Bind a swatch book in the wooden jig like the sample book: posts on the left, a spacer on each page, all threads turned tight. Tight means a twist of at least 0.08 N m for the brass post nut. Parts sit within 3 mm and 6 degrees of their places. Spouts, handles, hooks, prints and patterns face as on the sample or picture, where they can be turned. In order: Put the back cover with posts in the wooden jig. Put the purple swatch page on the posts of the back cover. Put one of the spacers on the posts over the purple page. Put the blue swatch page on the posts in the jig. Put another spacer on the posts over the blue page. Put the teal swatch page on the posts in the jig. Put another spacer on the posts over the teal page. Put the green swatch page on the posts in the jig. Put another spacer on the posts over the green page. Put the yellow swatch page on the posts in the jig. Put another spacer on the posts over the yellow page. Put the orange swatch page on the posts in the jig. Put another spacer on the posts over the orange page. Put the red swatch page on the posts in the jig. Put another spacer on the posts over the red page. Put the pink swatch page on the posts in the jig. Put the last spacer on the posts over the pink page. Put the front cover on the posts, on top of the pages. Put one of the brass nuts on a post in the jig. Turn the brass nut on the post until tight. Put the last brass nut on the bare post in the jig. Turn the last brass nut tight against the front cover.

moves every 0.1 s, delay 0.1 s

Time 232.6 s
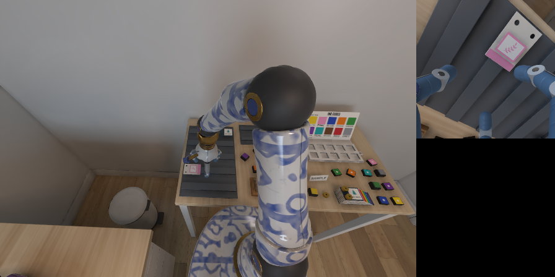C551 R494667352497600500497500600080t500452647i541524647m458524647e523544307

R471509509500505498500
R483509506
R492507503
hold
hold
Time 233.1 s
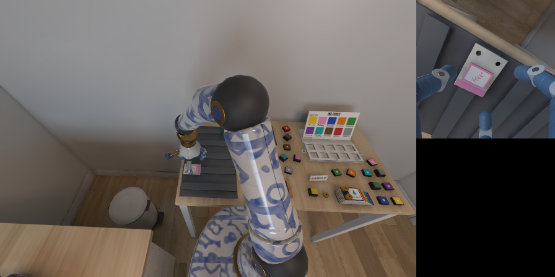C551 R482671355500600499504501600080t500452647i541524647m458524647e516549311

hold
hold
R500507500t500498500i502501500m498501500
R501514501
R501516501i502501500
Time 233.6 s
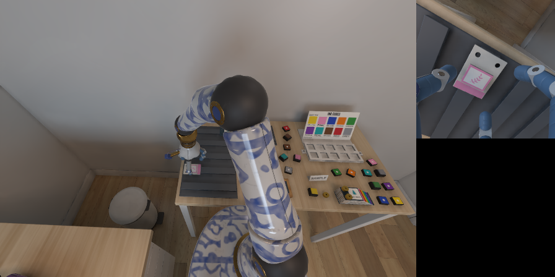C551 R482673355500600500503500600081t500451647i542524647m458524647e515550313

R500515500
R500511500
R500508500
hold
hold
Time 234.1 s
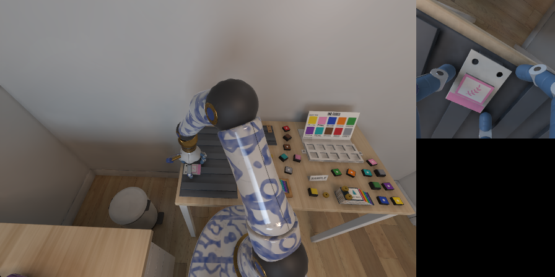C551 R482680356500600500503500600084t500450647i543525646m457525647e513553315

Rt500503500i498498500m502499500
R501501500t500508500i493496500m507496500
Rt500512500i490494500m510494500
Rt500502500i496498500m504498500
Rt500504499i493496499m507496499
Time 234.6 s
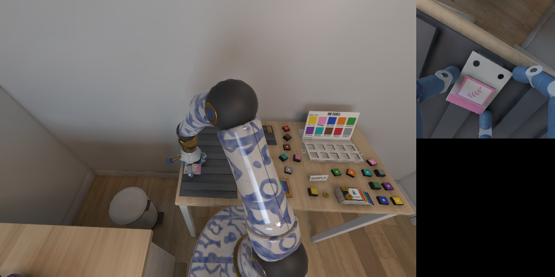C551 R483680356500600500503500600073t500456647i539523647m461523647e513553315

Ri494495499
Rt500508499i493494499m506495499
Rt500508498i494494499
hold
Ri497494499m503495499
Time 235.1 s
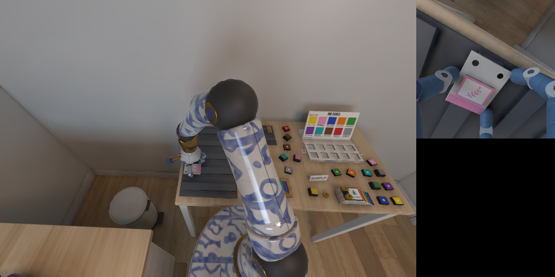C551 R483680356500600500503500600068t500456646i534521646m465522646e513553315

hold
hold
R500494500i499494499m501494499
R500487499
R504481498
R510478497t500508499i500494500m500494500
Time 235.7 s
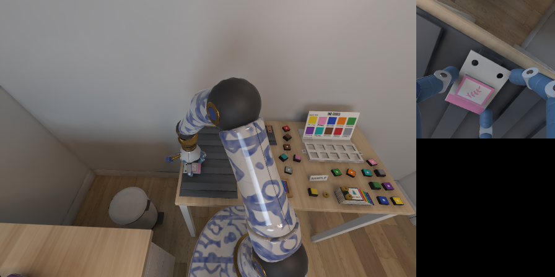C551 R483675355500600500503500600067t500455646i534521646m465521646e515550313

R522479495
R533483492
R542488489
R547492488
R549493487
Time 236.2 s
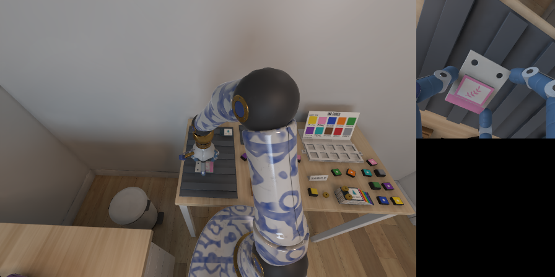C551 R502667351500600500503500600068t500455646i535520646m464521646e527541304

R549493487
R549493487499501499500
R548493488
R548493488
R549493487
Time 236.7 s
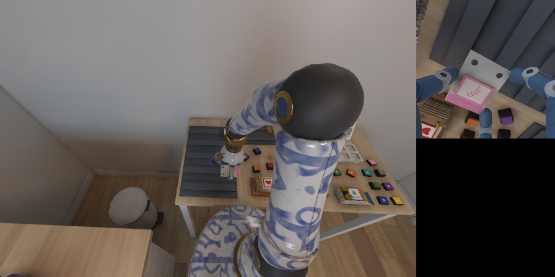C551 R527663345500600500504500600068t500455647i535520646m464521646e537536297

R550495487500501500500
R549497487
R546499488
R542500489
R532503492
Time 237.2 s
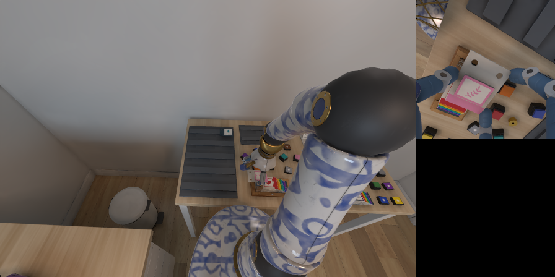C551 R556661337499600500505500600068t500455647i535520646m464521646e547533289

R522506494
R512509497
R505511499
R501507500
hold
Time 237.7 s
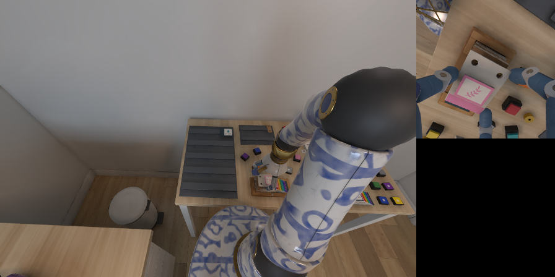C551 R562666336500600500505500600068t500455647i535520646m464521646e550535292

hold
R499502501
R499504501499500499500
R499504501
R500505500
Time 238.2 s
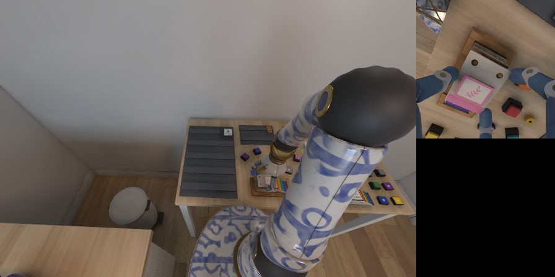C551 R562667336501600499505501600068t500455647i535520646m464521646e550535294

R500507500
R500508500
R500505500
hold
hold
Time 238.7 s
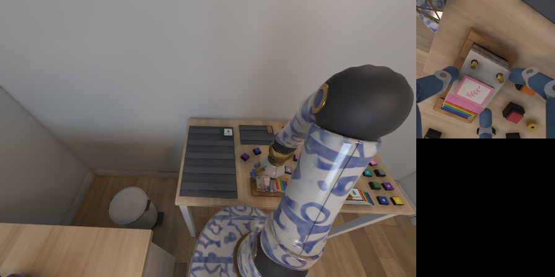C551 R562670336501600499505501600068t500455647i535520646m464521646e551537297

Rt500506499i499496499m501496499
Rt500502500i500499500m500499500
Rt500499500i501500500m499500500
Rt500499500i502501500m498501500
Rt500499500i502501500m498501500
Rt500498500i503501500m497501500
Rt500497500i503501500m497501500
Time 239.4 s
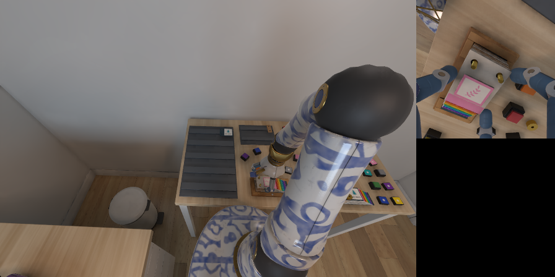C551 R562670336501600499505501600073t500452647i537522646m463522646e551537297

hold
Rt500500499i504502500m497502500
Rt500502500
R500499500
R500494500
R500487500
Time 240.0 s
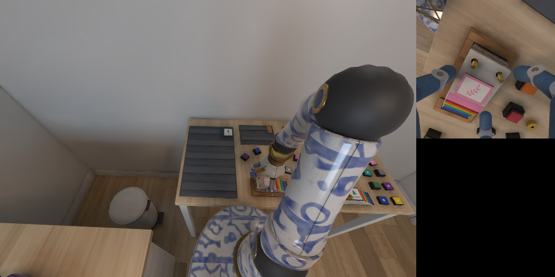C551 R562669336501600499505501600079t500452646i541524646m459524646e550536296

R500481500
R501478502
R503483510500499501500
R505490519500497502500
R508497532501495503500
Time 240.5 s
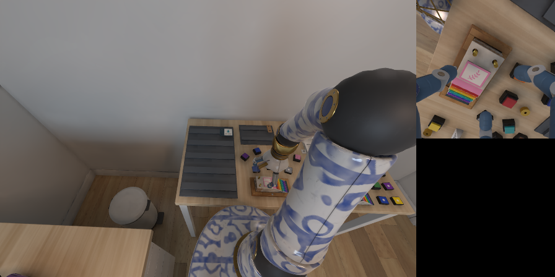C551 R563660339500600500503500600079t500452647i541524646m459524646e550534291

R511502540502493504500
R513504546502490504500
R513504549502490505500
R513505551502490505500
R514505551502489505500
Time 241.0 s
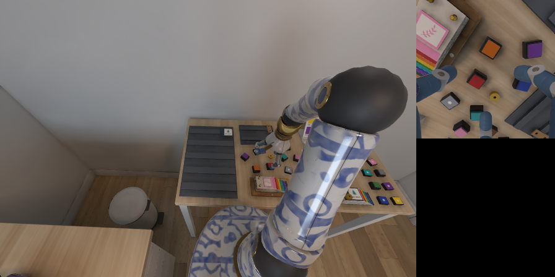C551 R569661363491600501488498599079t500452647i541524646m459524646e559544308

R514505551503489505500
R513505551503490505500
R513505552503490505500
R513505551503490505500
R513505550503490504500
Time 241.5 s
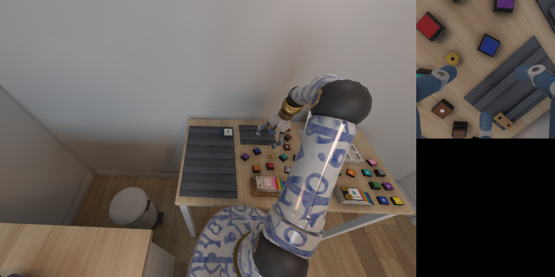C551 R576664392481598501468493594079t500452647i541524646m459524646e570563325

R513506549503491504500
R510508544502493504500
R508509535502495502500
R506510523502497501500
R503509512
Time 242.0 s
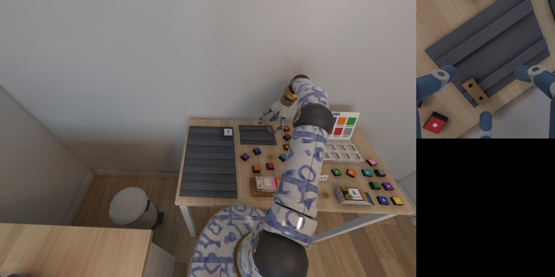C551 R581667414474597501456488589079t500452647i541524646m459524646e573592338

R501505506
R500502502
hold
hold
R500506501500499500500t500503500i498499500m502498500
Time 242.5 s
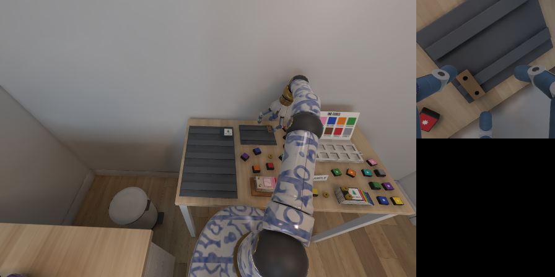C551 R582670417474597501456487589079t500452647i541524646m459524646e573596339

R500514501500498499500t500502500i497499500m503498500
R500516501500498499500t500506499i493496499m507496499
R499514500t500501500i500500501m501500500
R500511500t500504500i496497500m504498500
R500509500t500500501i501500501m499501501
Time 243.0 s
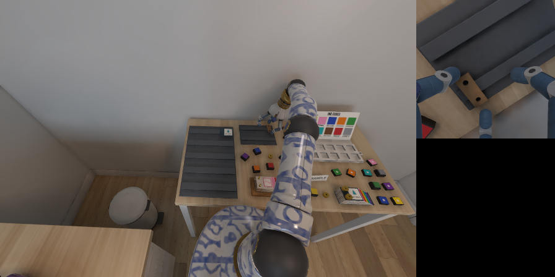C551 R582676417475597501454487588069t500457646i537522646m463521646e573600340

R500505500
Rt500499500
Rt500499500
hold
Rt500503500i497499500m503498500
Rt500505500i495498500m504497500
R500501500t500505500m504497500
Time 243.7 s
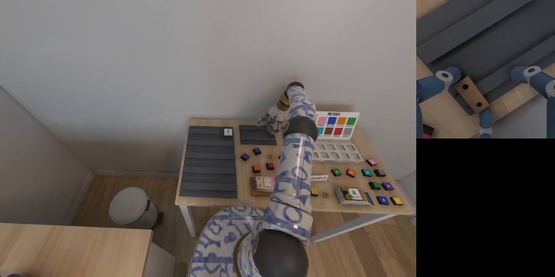C551 R582678417475597501454487588068t500458647i536521647m464521647e573601341

Rt500505500i495497500m500499500
Rt500505500i495497500
Rt500503499i497498499m505497499
Rt500503499i496497498m509495498
Rt500502499
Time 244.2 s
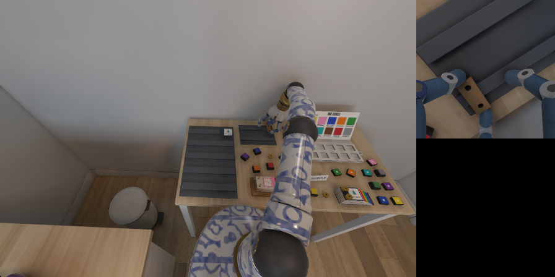C551 R582678417475597501454487588058t500464646i530517646m465521647e573601341

Rt500504499i496498499m508494498
hold
Rt500505499m505493499
hold
hold
R500493500
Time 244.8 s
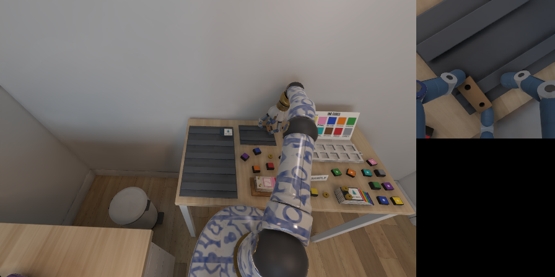C551 R582679417475597501454487588053t500463646i525515645m468521647e573601341

R500485499
R498479495
R496476490
R493478478m504492498
R488483465500501501500
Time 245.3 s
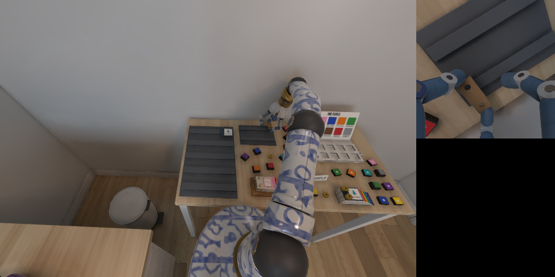C551 R580669414475597501453487588053t500463646i525515645m468521647e573585336

R484488455
R482492450499501500500
R481494447
R481494447499501501500
R482494449499501501500
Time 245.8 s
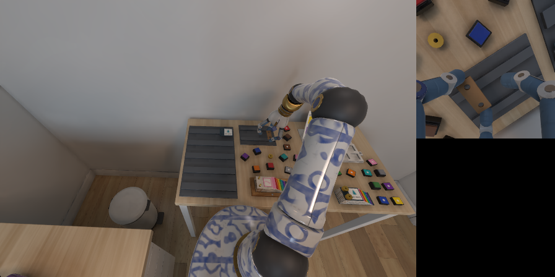C551 R571664388475597502455486588054t500463646i525515645m467520646e571556318

R482495449
R480495449499501501500
R481494448
R481495449
R481497450498501501500
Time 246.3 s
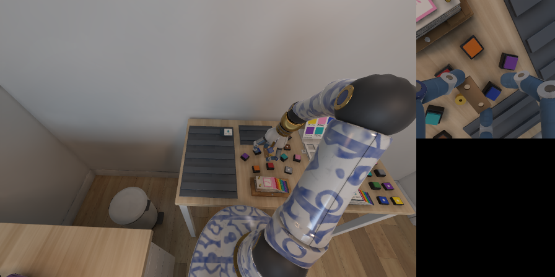C551 R561661359475597503457486589054t500463646i525515645m467520646e564541299

R482498452
R483500455
R486503464499500500500
R490506474
R495509486
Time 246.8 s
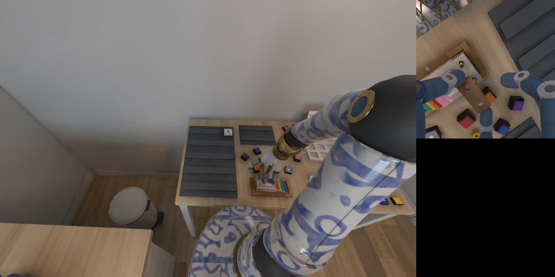C551 R553661336475597503458487590054t500463646i525515645m467520646e557534287

R498510495
R499507499
hold
hold
hold
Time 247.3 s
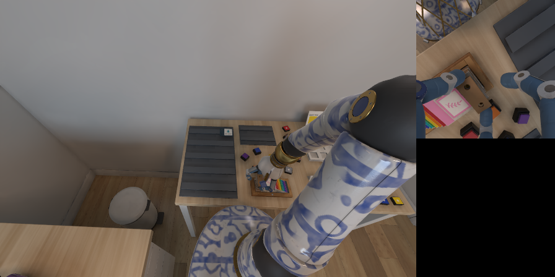C551 R552664333475597502458487590054t500463646i525515645m467520646e558535289

R500502501500500501500
R500504501500499501500
R501504501
R500504500
R500506500
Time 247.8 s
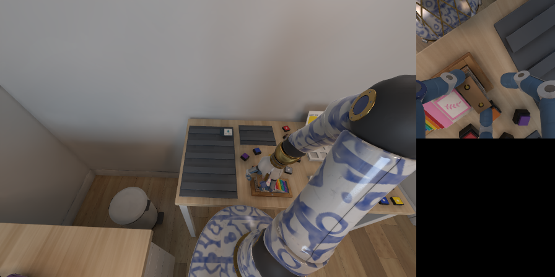C551 R552666333474596502458487590054t500463646i525515645m467520646e560536291

R500506500
R500504500
hold
hold
Rm504493499
Rt500504499m503495499
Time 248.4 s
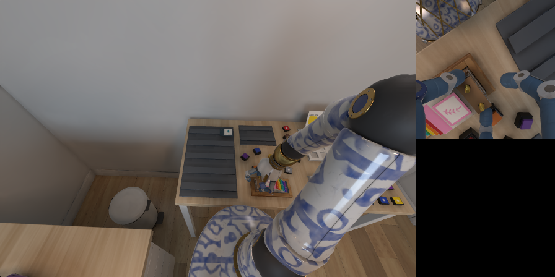C551 R552668333474596502458487590054t500463646i525515645m467520646e561537292

Rt500501500m501498500
Rt500499500m500501500
Rt500499500i501501500m499501500
Rt500498500i502501500m498501500
Rt500498500i503502500m498501500
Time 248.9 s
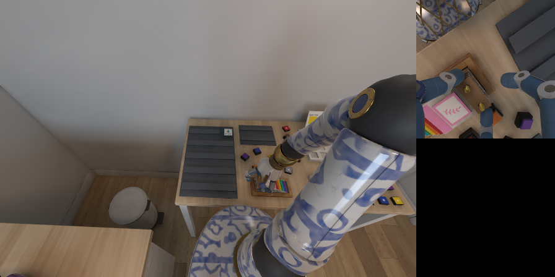C551 R552668333474596502458487590057t500461646i526516645m466521647e561537292

Rt500494500i507504501m495502500
Rt500491500i513507501m492503500
Rt500493500i512507501m494502500
Ri509505501
hold
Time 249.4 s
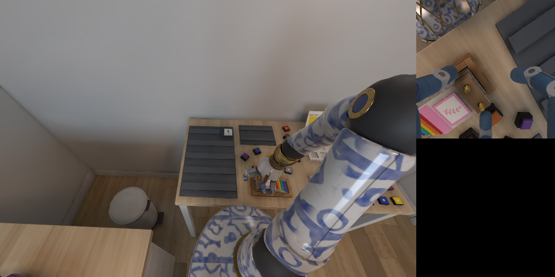C551 R552668333474596502458487590078t500452646i539523646m459524647e561537292

hold
R500499500
R500493500
R500487500
R500483501
R499481504
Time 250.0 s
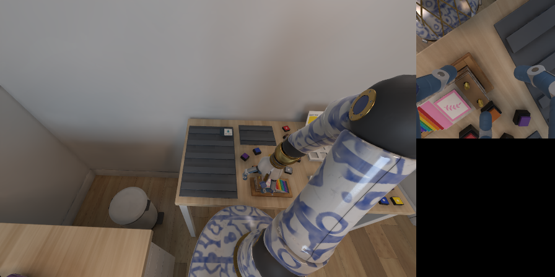C551 R552664333474596502458487590079t500452646i541524647m459524647e558535288

R495486512
R491493521
R488499532
R485502540
R483504545
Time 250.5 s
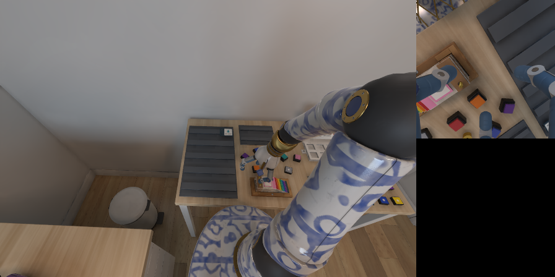C551 R547659345474597501457487590079t500452646i541524647m459524647e557537294

R482505547501499500500
R481505548
R482505548
R482505547501500500500
R482505548
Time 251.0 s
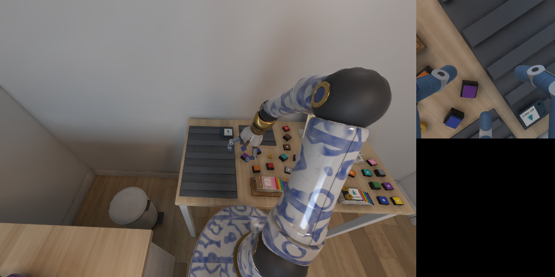C551 R536662371474597501456488589079t500452646i541524647m459524647e556547313

R481504548501499500500
R481504547
R482505547
R483506545
R485508539
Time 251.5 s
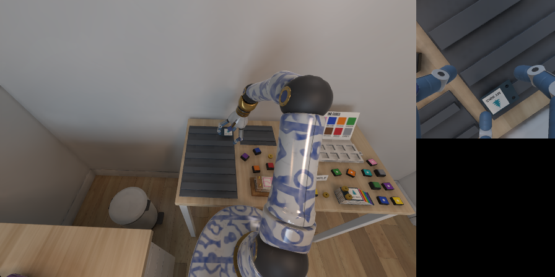C551 R526665397474597500455488589079t500452646i541524647m459524647e550563330

R488509532
R492509522
R496509512501500499500
R499505504
R500502501501500500500
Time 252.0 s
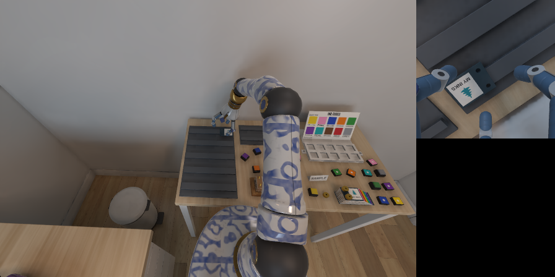C551 R521670410475597500455488589079t500452646i541524647m459524647e547573337

hold
hold
R501506500t500503500i498498500m502499500
R501513500t500502500i497498500m503498500
R501516500t500505499i494496499m506496499
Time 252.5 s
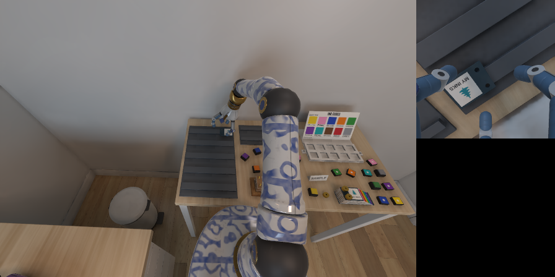C551 R521672410474597501455487589077t500453646i540523647m459524647e547574338

R501514500t500501500i499500500m501500500
R501512500t500504500i495497500m504498500
R500508500t500500501i501501500m499500500
R500504500
Rt500499500i502501500
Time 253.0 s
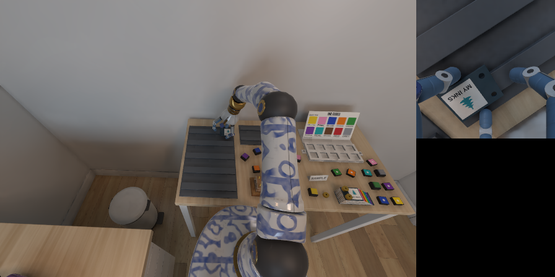C551 R521678410474597501455487589069t500457647i536521647m463521646e547577339

hold
Rm499501501
Rt500502500i498499500m502499501
R500501500t500505500i496497500m504498500
R500502500500500501500
Rt500505500i496498500m504497500
Rt500505500i496498500m504497500
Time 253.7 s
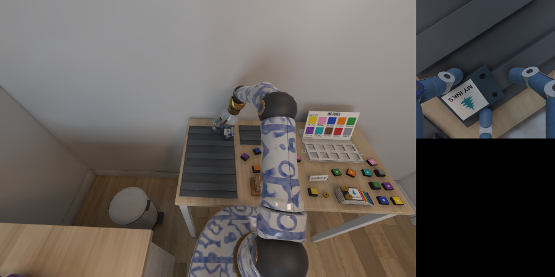C551 R521678410474597501456487589063t500461646i534520647m466520646e548577339

Rt500499500i496498500m499500500
Rt500502499i497498499m503497499
Rt500504499i496498499m505495499
hold
Ri497498499m505495499
R499502500498500500500
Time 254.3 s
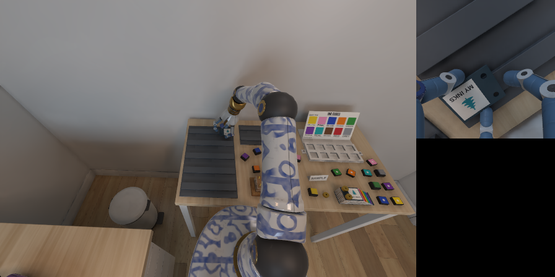C551 R521678410474597501456487589056t500462646i528516646m468520646e548577339

R499502500497500500500
R500502500497500500500
hold
hold
R499496499t500505499m501494500
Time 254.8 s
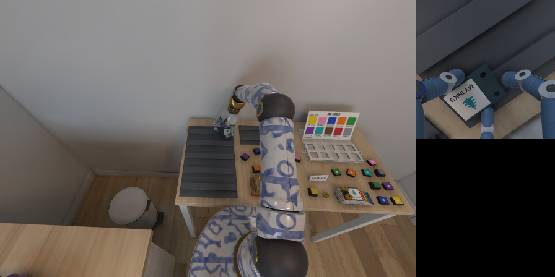C551 R521679410474597498456490589054t500462646i527515645m470521645e547579340

R499488499
R501479497
R504474492
R509477481
R514482470
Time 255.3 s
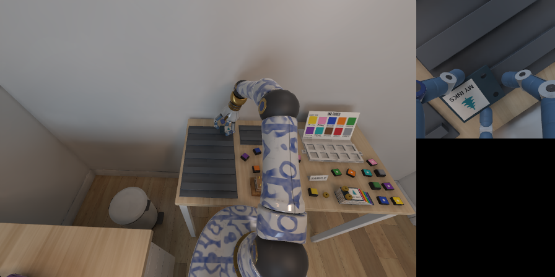C551 R523669407474597498456490589055t500462646i527515645m467520646e549570335

R519487460500501500500
R522491454
R523493451500501500500
R522494451
R522493452500500500500
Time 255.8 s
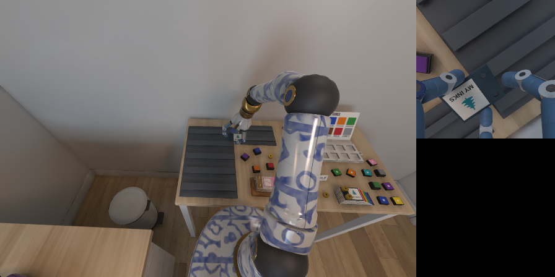C551 R534664384474597500457489590055t500462646i527515645m467520646e556551318

R523493451
R523493450500501500500
R522494452
R522495452
R522497451499500500500
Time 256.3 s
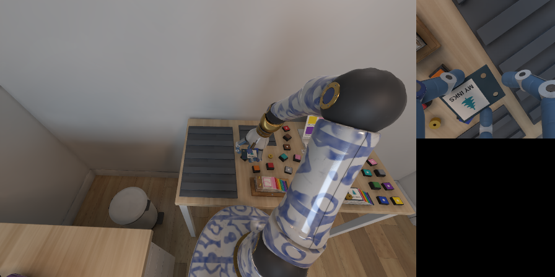C551 R546660357474597502458487590055t500462646i527515645m467520646e559539298

R521498454500501500500
R520500458
R515503467
R511506476
R506509487
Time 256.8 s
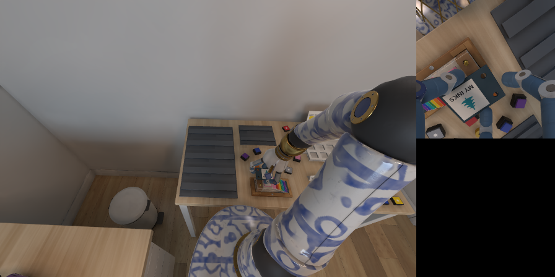C551 R557660335474597503459487590055t500462646i527515645m467520646e559534287

R503511495
R501507499
hold
hold
R500502501500498500500
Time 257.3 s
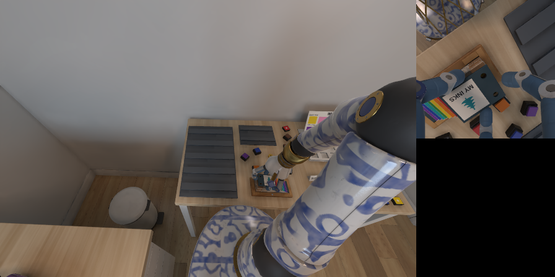C551 R558664333474597502459487590055t500462646i527515645m467520646e561535288

R500504501500497500500
R500504501500498500500
R500504500
R500505500
R500505500
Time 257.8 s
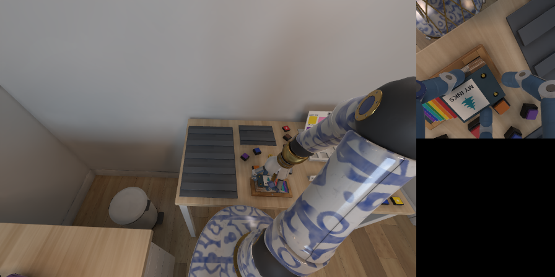C551 R558666333474597501456487589055t500462646i527515645m467520646e563536291

R500503500
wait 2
R500500500t500503499m503496499
Rt500501500m501499500
Rt500499500m499500500
Rt500499500i501501500m499501500
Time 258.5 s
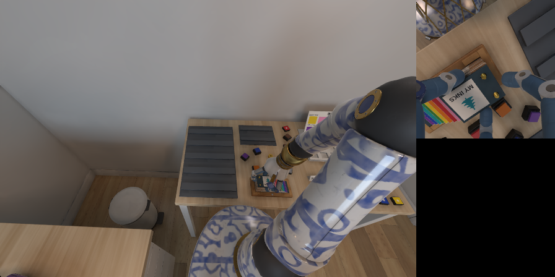C551 R558667333474597501456487589056t500462646i527515645m467520646e563537291

Rt500498500i502501500m498501500
Rt500498500i503502500m498501500
Rt500496500i504502500m497502500
Rt500498500i507504501m498501500
Rt500498500i507504501m498500500
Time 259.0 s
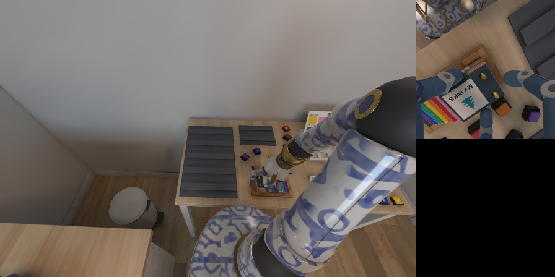C551 R558667333474597501456487589063t500458646i530517645m464522646e563537291

hold
hold
hold
hold
R501498500
R501495500
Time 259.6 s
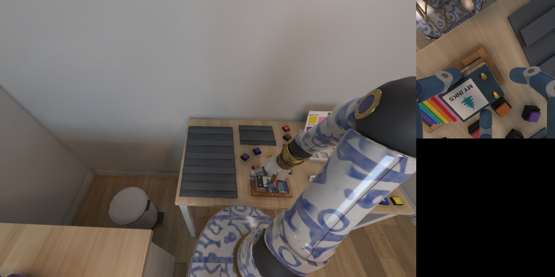C551 R558667333474597501456487589069t500457646i536521646m463522646e563537291

R502493500
R502492500
hold
hold
R500500500
